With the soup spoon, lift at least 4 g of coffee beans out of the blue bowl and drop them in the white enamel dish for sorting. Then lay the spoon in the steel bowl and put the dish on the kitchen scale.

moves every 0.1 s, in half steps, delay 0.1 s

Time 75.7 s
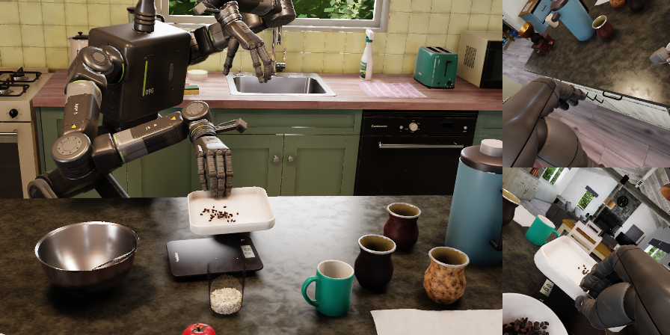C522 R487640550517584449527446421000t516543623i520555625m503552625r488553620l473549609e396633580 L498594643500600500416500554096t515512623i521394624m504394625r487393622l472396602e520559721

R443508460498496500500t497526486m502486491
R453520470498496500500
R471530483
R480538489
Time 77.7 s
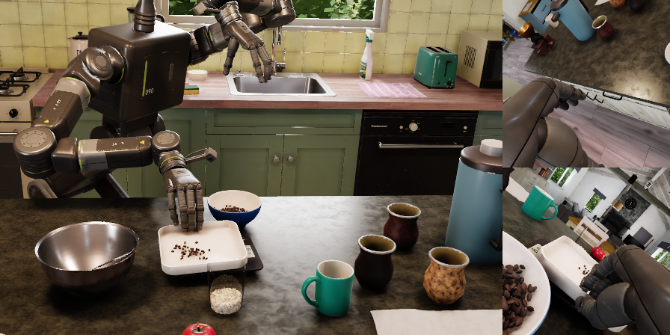C522 R475657542519586452532449421000t515542623i520555625m502552625r488553620l472549609e378631580 L498594643500600500416500554096t515512623i521394624m504394625r487393622l472396602e520559722

R502504502520498509500
R502500500516498507500
R500496502508500502500
R500496502502500500500
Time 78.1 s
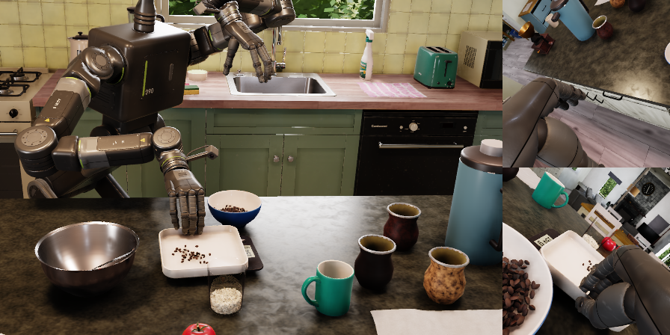C522 R476658542516591462535459416000t515542623i520554625m503552625r488552620l472549609e380630580 L498594643500600500416500554096t515512623i521394624m504394625r487393622l472396602e520559722

hold
hold
hold
hold
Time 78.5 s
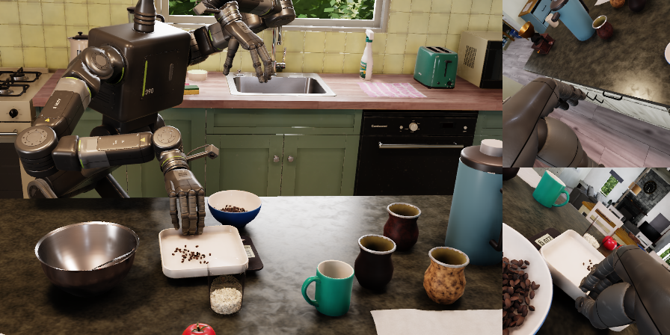C522 R476658542516591462535459416000t515542623i520554625m503552625r488552620l472549609e380630580 L498594643500600500416500554096t515512623i521394624m504394625r487393622l472396602e520559722

R500496504
hold
hold
hold
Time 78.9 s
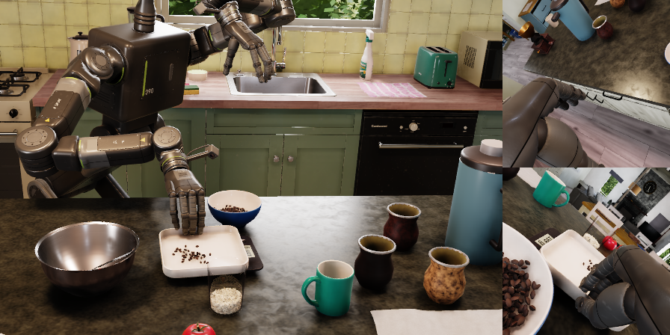C522 R476658543516591462535459416000t515542623i520554625m503552625r488552620l472549609e380630580 L498594643500600500416500554096t515512623i521394624m504394625r487393622l472396602e520559722

R500496502500500500500t498514494i500488495m502492496r500499500
Rt500501500i500499500m500499500r500499500
Rt500499500i500501500m500501500r500501500l500501500
Rt500499500i500501500m499502500r500502500l500502500
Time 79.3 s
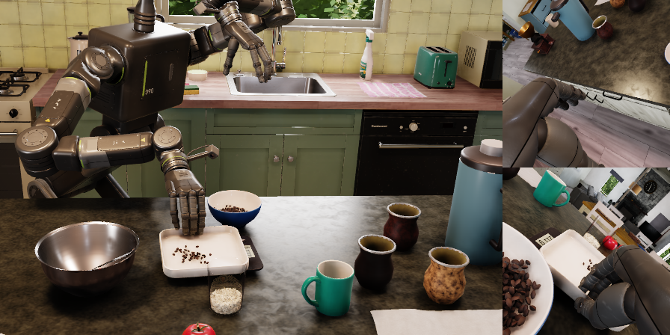C522 R476658543515591463535459416000t515540624i520556626m503553626r488552620l472549609e380630580 L498594643500600500416500554096t515512623i521394624m504394625r487393622l472396602e520559722

Rt500499499i500502499m500502499r500503500l500503500
Rt500499499i500502499m500503499r500504500l500504500
Rt499491500i500509500m500509500r500508500l500510500
Rt499489501i500509500m500509500r500506500l499514500
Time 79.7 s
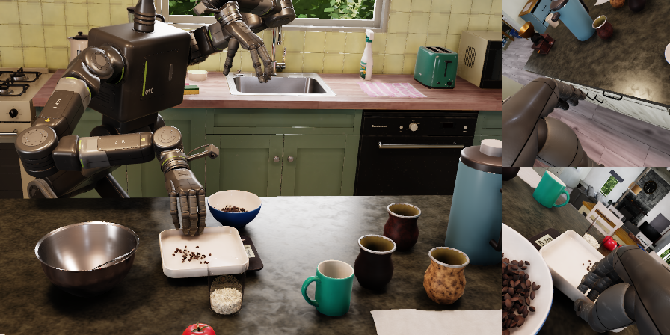C522 R476658542516591462535459416007t515537623i520560625m502557624r488557620l473554609e380630580 L498594643500600500416500554096t515512623i521394624m504394625r487393622l472396602e520559721

Rt500492501i500506500m501508501r500508501l500510500
Rl500508500
Ri501500500
hold
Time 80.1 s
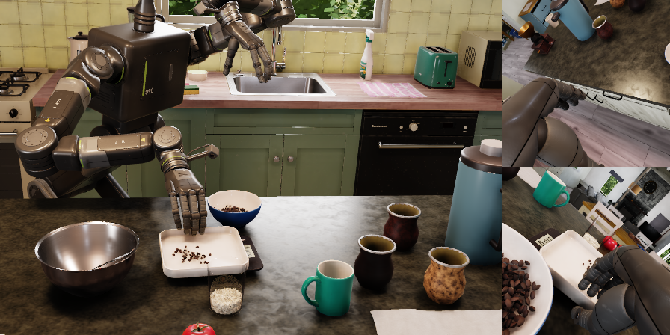C522 R476658542516591462535459416022t515529624i521566625m503565625r488565621l472567609e380630580 L498594643500600500416500554096t515512623i521394624m504394625r487393622l472396602e520559721

R500488502
R500472502
R498456508e500480492
R493450516
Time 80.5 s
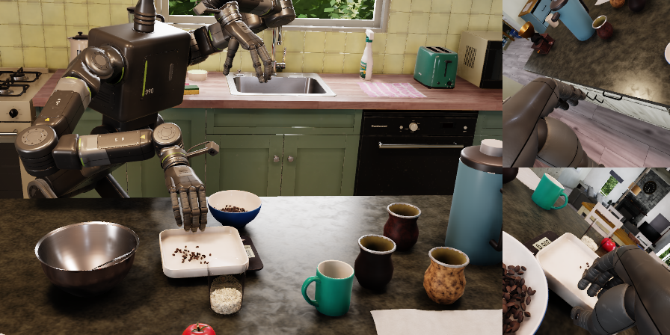C522 R476654543516591462535459416022t515529624i521565625m503565625r488565621l472568609e380628579 L498594643500600500416500554096t515512623i521394624m504394625r487393622l472396602e520559721

R487442528
R483434543
R478428555
R476428557
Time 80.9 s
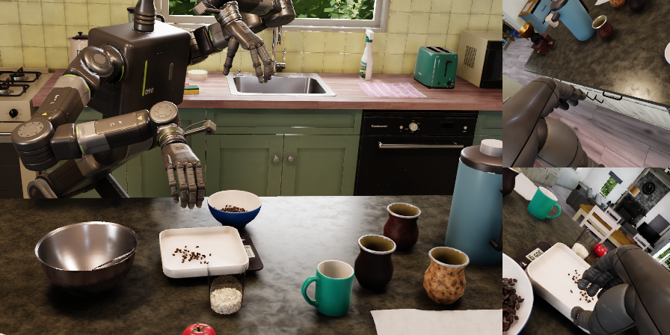C522 R472641550516591462535459416022t515529624i521565625m503565625r488565621l472568609e379624577 L498594643500600500416500554096t515512623i521394624m504394625r487393622l472396602e520559722

R478436551
R485452537
R491470524
R498486512
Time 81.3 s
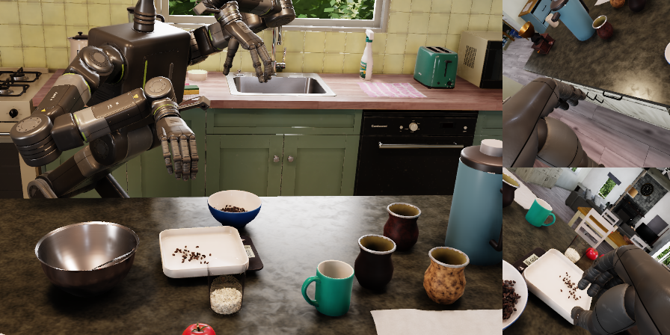C522 R469631558516591462535459416022t515529624i521565625m503565625r488565621l472568609e380622576 L498594643500600500416500554096t515512623i521394624m504394625r487393622l472396602e520559721

R500494504
hold
hold
hold
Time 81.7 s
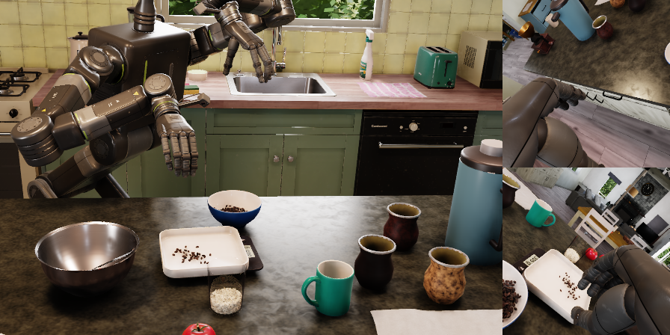C522 R469631559516591462535459416022t515529624i521565625m503565625r488565621l472568609e381622576 L498594643500600500416500554096t515512623i521394624m504394625r487393622l472396602e520559721

hold
hold
hold
hold
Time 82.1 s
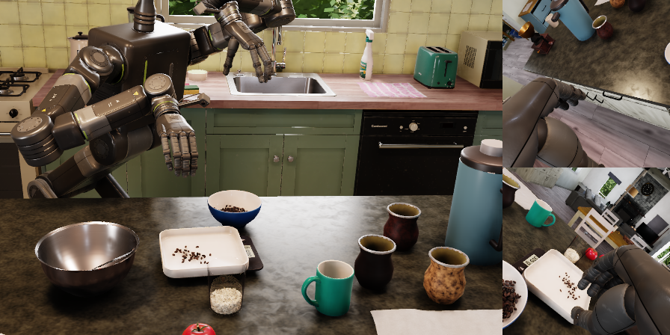C522 R469631559516591462535459416022t515529624i521565625m503565625r488565621l472568609e381622576 L498594643500600500416500554096t515512623i521394624m504394625r487393622l472396602e520559721

hold
hold
hold
hold
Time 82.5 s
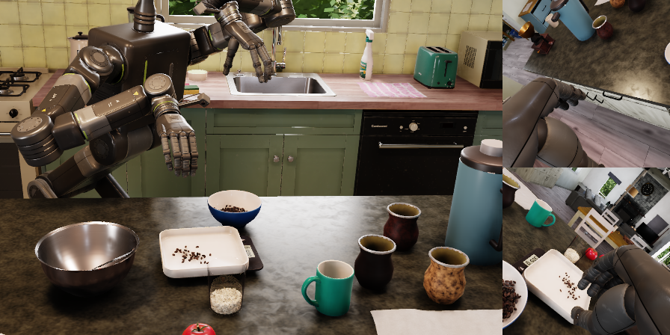C522 R469631559516591462535459416022t515529624i521565625m503565625r488565621l472568609e381622576 L498594643500600500416500554096t515512623i521394624m504394625r487393622l472396602e520559721

hold
hold
hold
hold
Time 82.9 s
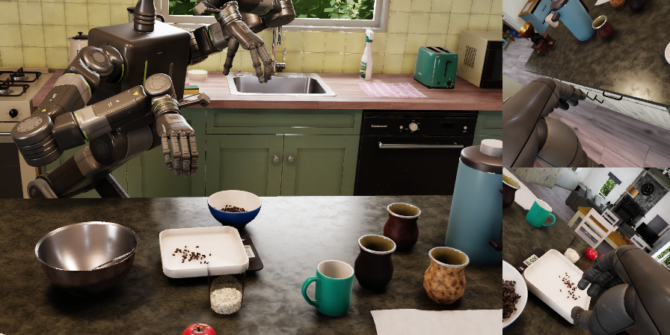C522 R469631559516591462535459416022t515529624i521565625m503565625r488565621l472568609e381622576 L498594643500600500416500554096t515512623i521394624m504394625r487393622l472396602e520559721

done
